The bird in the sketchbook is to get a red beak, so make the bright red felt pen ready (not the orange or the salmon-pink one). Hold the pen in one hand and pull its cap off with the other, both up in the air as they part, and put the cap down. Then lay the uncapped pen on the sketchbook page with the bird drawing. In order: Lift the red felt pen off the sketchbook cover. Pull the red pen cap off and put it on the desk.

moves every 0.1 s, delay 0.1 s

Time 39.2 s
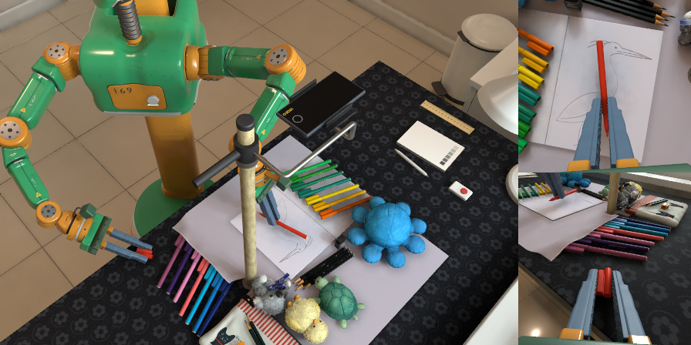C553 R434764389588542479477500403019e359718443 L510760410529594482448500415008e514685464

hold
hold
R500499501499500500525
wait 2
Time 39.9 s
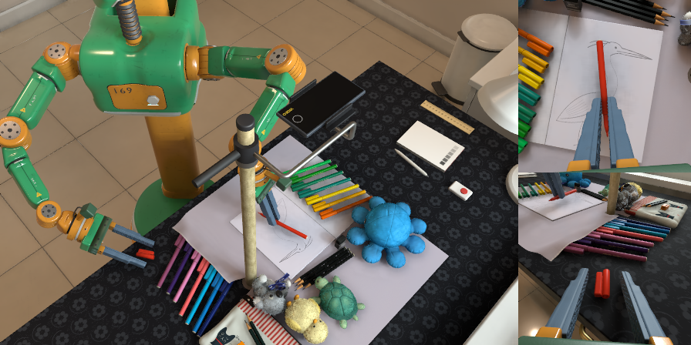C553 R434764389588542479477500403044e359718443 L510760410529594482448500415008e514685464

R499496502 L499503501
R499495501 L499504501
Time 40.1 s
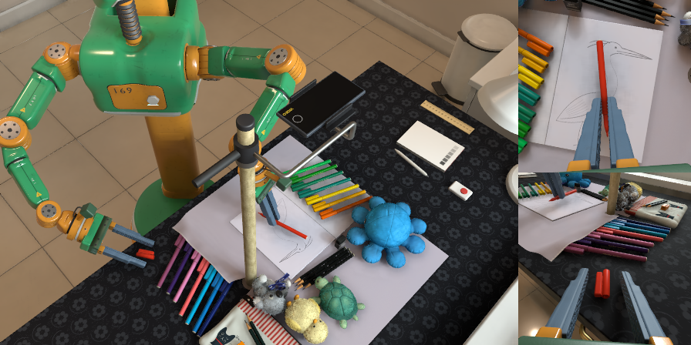C553 R434763389588542479477500403044e359718443 L510760410529594482448500415008e514685464

R499494501 L500504501
R499494502 L500505501
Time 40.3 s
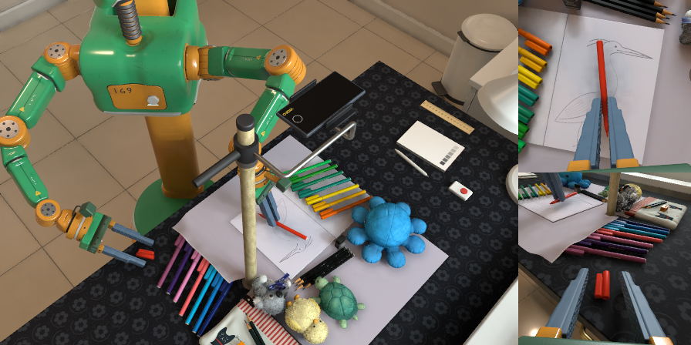C553 R434762389588542479477500403044e358717443 L510761410529594482448500415008e514685463

R500494502 L499505502
R500494501 L499505501
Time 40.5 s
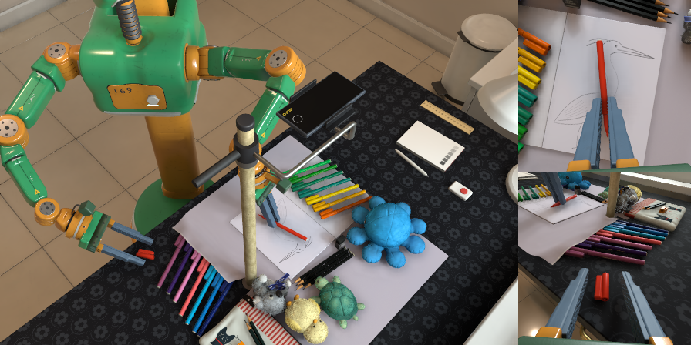C553 R434761389588542479477500403044e358716443 L510763410529594482448500415008e514686463

R499494501 L499505501
R499494501 L499504501
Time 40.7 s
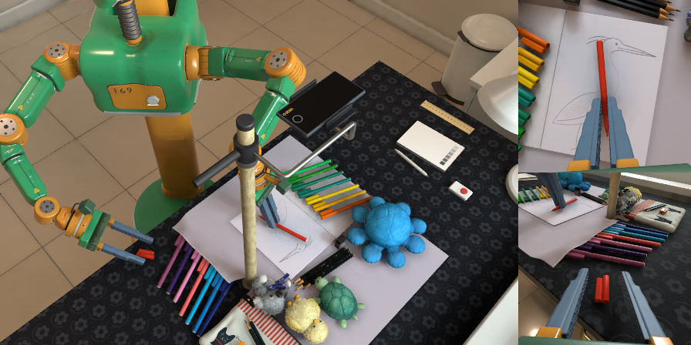C553 R434760389588542479477500403044e358715443 L510764410529594482448500415008e514686463

R499501501 L499499501
hold
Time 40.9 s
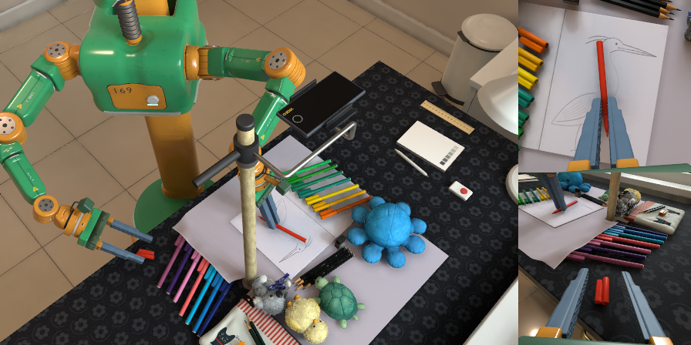C553 R434758389588542479477499403044e358715443 L510764410529594482448500415008e513686462

hold
hold
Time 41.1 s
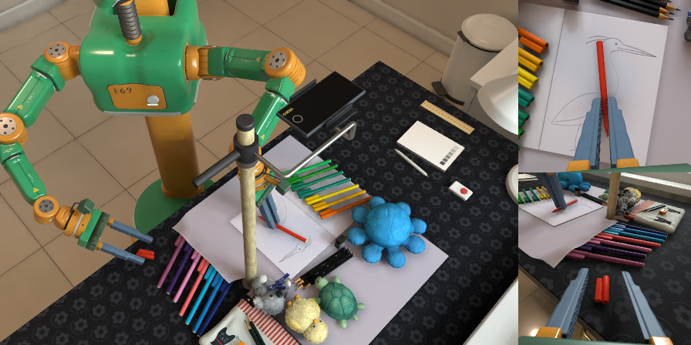C553 R434760389588542479477500403044e358715443 L510764410529594482448500415008e513686462

hold
hold
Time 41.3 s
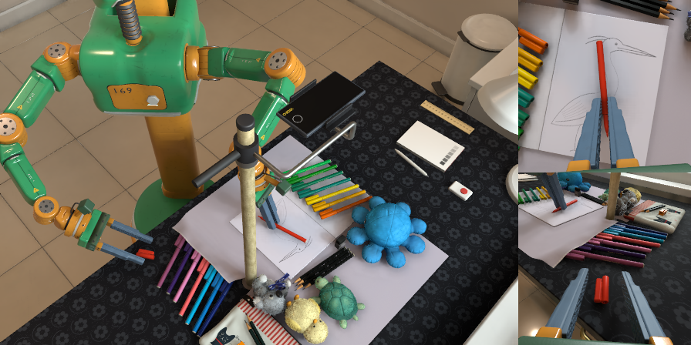C553 R434760389588542479477500403044e358715443 L510764410529594482448500415008e514686463

L500500501500500500512
hold
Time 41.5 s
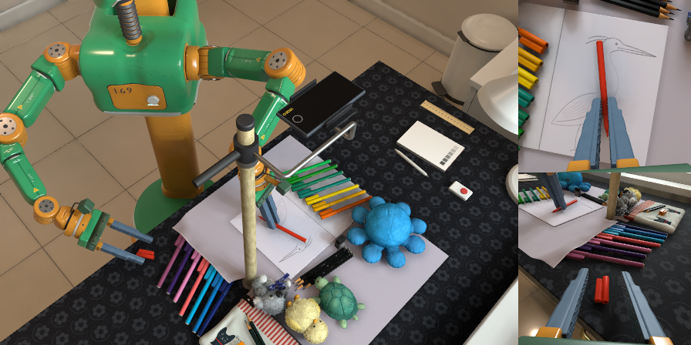C553 R434760389588542479477500403044e358715443 L510764410529594482448500415009e514686463

hold
hold
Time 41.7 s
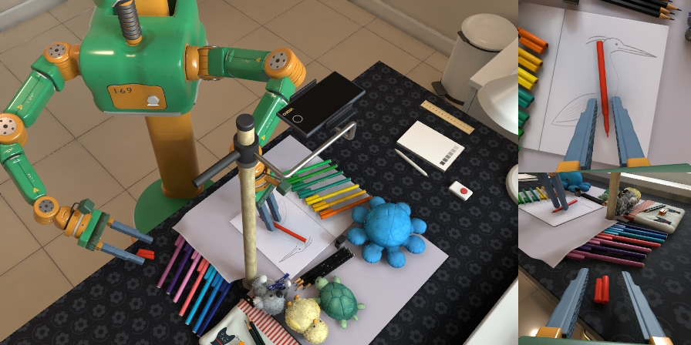C553 R434760389588542479477500403044e358715443 L510764410529594482448500415020e514686463

R498498501 L499498501
R494489502 L499493501
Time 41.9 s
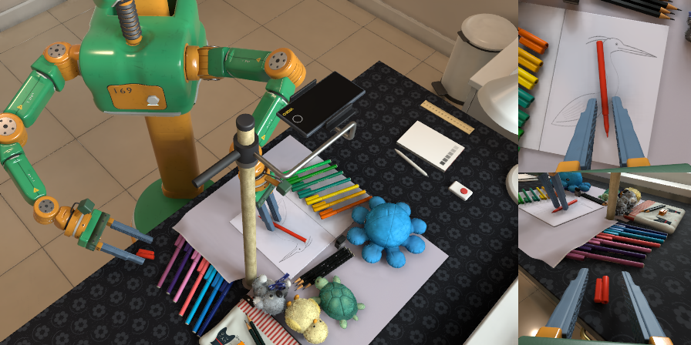C553 R434759389588542479477500403044e358715443 L510764410529594482448500415020e514686463

R488478504500500500536 L499487502500500500540
R483470505 L496476503500500500540
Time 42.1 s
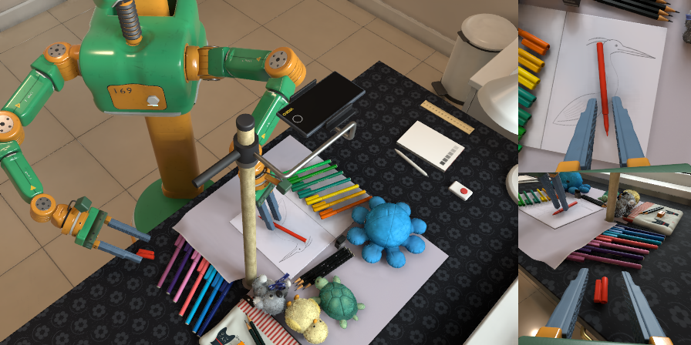C553 R432755390588542479477500403045e354712444 L510761410529594482448500415028e514685464

R481465506 L494466505500500499540
R483469505 L493462506500500499530
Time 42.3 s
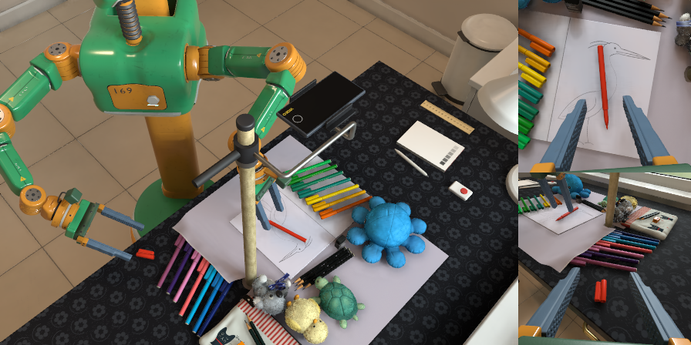C553 R428747391588542479477500403080e350707446 L509754411529594482448500415068e514683466

R487476504 L493463505
R491484503 L495470504
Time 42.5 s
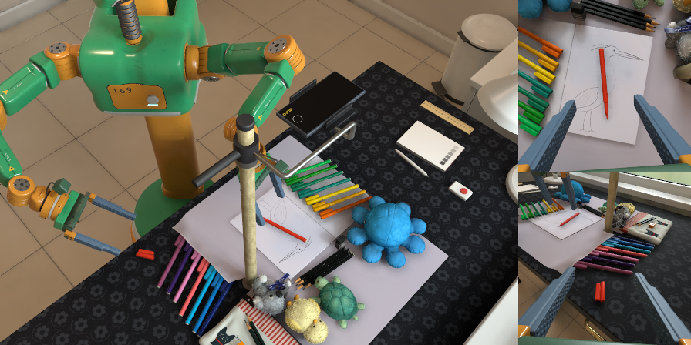C553 R425741392588542479477500403080e348704447 L507745412529594482448500415080e513680468

R495491502 L497479503
R498496502 L498489502
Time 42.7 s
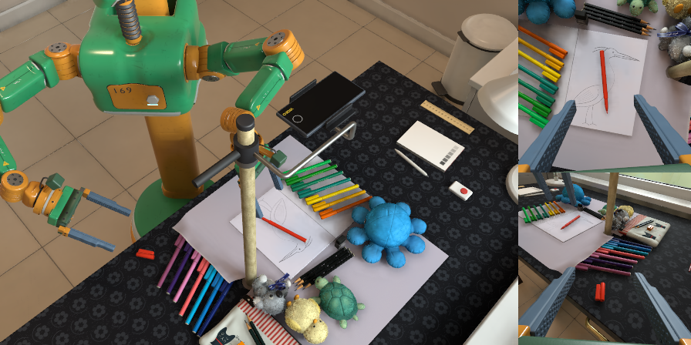C553 R423740392588542479477500403080e347703448 L507741412529594482448499415080e513679468

hold
R500499501500500500500
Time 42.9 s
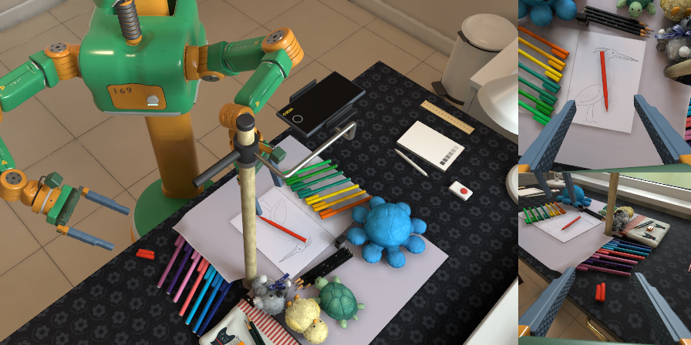C553 R423739392588542479477500403080e347702448 L506740412529594482448500415080e512678469

hold
hold
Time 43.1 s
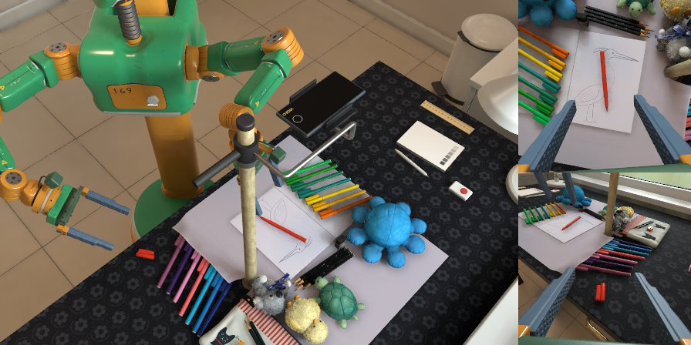C553 R423739392588542479477500403080e347702448 L506740412529594482448500415080e512678468

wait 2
L500500501
hold
L500500500
hold
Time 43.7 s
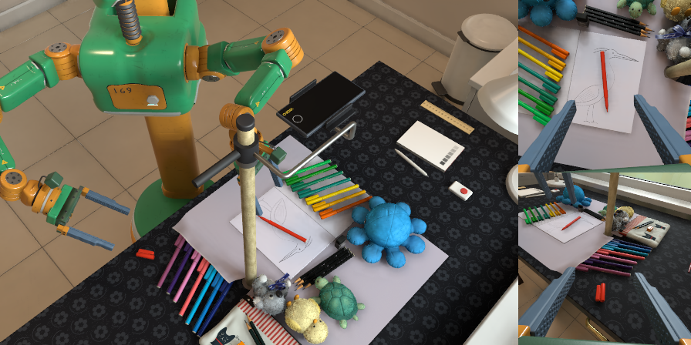C553 R423739392588542479477500403080e347702448 L507740412529594482448500415080e512678468

hold
R499500501
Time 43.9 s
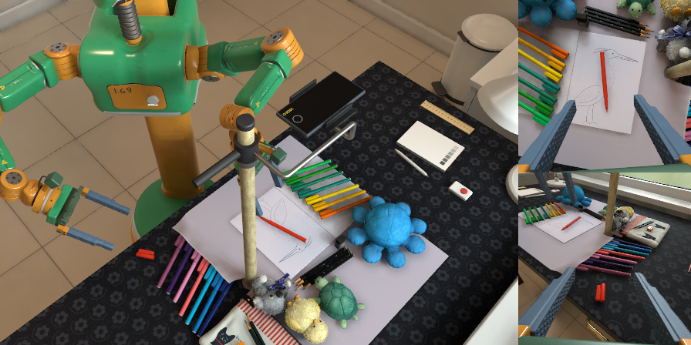C553 R423739392588542479477500403080e347702448 L507740412529594482448500415080e512678468

hold
hold
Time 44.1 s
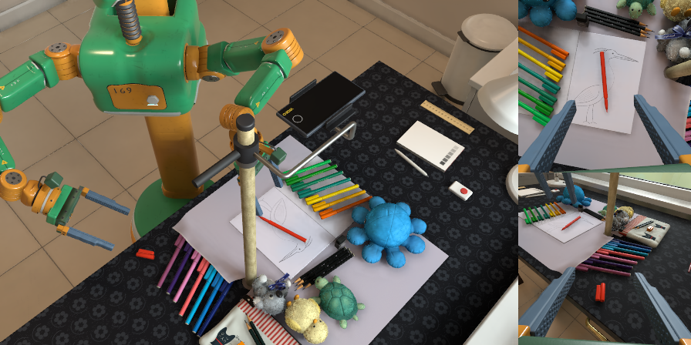C553 R423739392588542479477500403080e347702448 L507740412529594482448500415080e512678468

hold
hold
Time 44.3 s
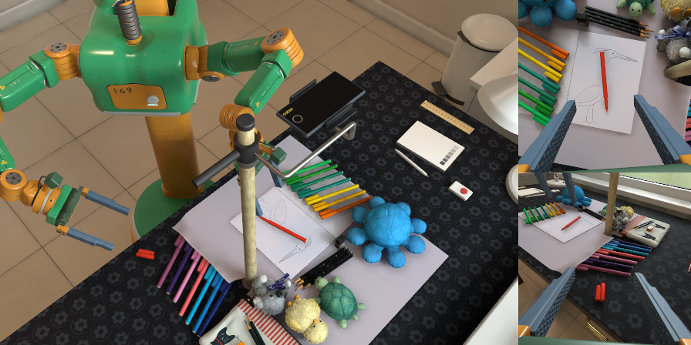C553 R423739392588542479477500403080e347702448 L507740412529594482448500415080e512678468

hold
hold
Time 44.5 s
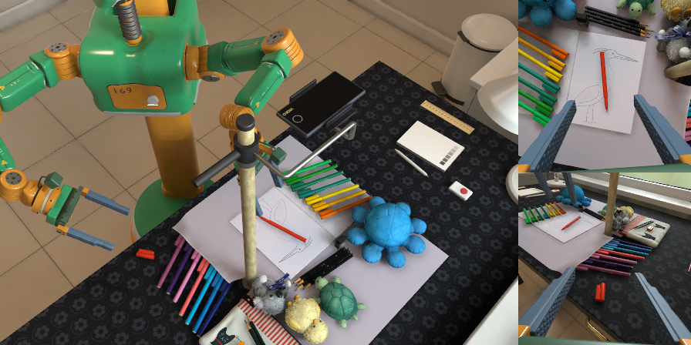C553 R423739392588542479477500403080e347702448 L507740412529594482448500415080e512678468

done
